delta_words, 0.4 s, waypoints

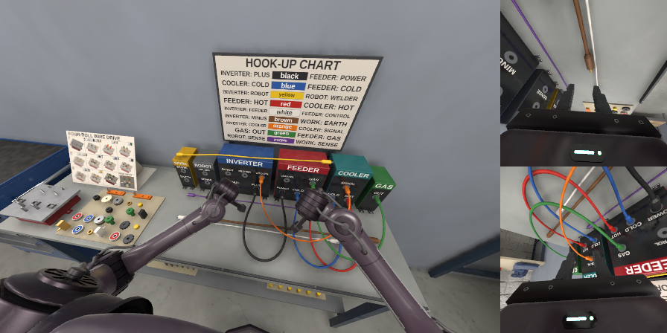R 267 505 342, 53 74 42, -61 -1 79, 36. L -160 596 421, -40 86 31, -43 13 -89, 36. Base. Camera 1608, 0 66 75, 100 0 0

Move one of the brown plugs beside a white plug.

R right 2 down 1 tipaway 0 L right 18 down 67 away 11 tipnear 3 ccw 11 tipleft 4 B500500500
